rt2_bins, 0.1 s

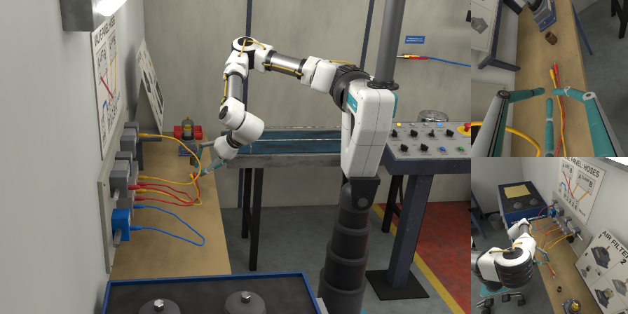R 519 -180 948, 56 -40 -73, -59 43 -69, 17, tips 0 -18 199, 11 6 199, -12 7 199. Base. Camera 427 1265 1656, -2 -91 -41, -100 0 4

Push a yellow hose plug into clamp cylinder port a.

0 131 125 121 128 128 125 231 128 128 128 128 128 128 128 128 128 128 128 128
